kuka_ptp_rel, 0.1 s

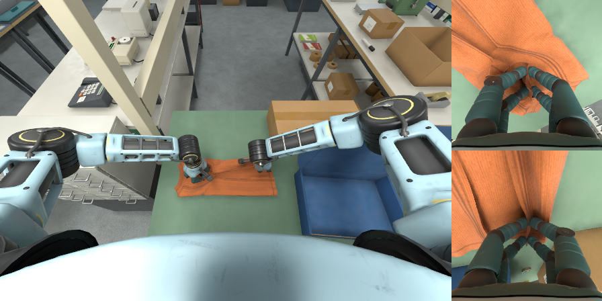R joints 79 24 -128 97 -126 66 -90, 432 -169 27, 24 -28 -93, 97 7 23, 0, tips 18 -3 131, 19 11 131, -19 8 133, -19 -7 133. L joints 65 35 -106 102 -119 67 -148, 377 115 35, 0 1 -100, -72 70 0, 0, tips 19 8 132, 19 -7 132, -19 -3 131, -19 13 132. Torso joints 811. Base. Head 0 60. Camera 121 0 694, 50 0 -87, 0 -100 0

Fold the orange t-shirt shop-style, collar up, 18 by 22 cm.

R: PTP_REL {A1 0.04, A2 0.05, A3 0.05, A4 0.11, A5 0.30, A6 0.04, A7 -0.21}
R: SET_thumb({thumb_x 0.0, thumb_y -17.0, thumb_z 6.0})
R: SET_index({index_x 0.0, index_y 18.0, index_z 9.5})
R: SET_middle({middle_x 0.0, middle_y 20.5, middle_z 11.0})
R: SET_ring({ring_x 0.0, ring_y -21.0, ring_z 11.0})
L: PTP_REL {A1 -0.05, A2 -0.07, A3 -0.02, A4 0.03, A5 -0.08, A6 0.01, A7 0.13}
L: SET_thumb({thumb_x 0.0, thumb_y 16.0, thumb_z 6.0})
L: SET_index({index_x 0.0, index_y -20.5, index_z 10.5})
L: SET_middle({middle_x 0.0, middle_y -20.5, middle_z 10.0})
L: SET_ring({ring_x 0.0, ring_y 18.5, ring_z 9.5})
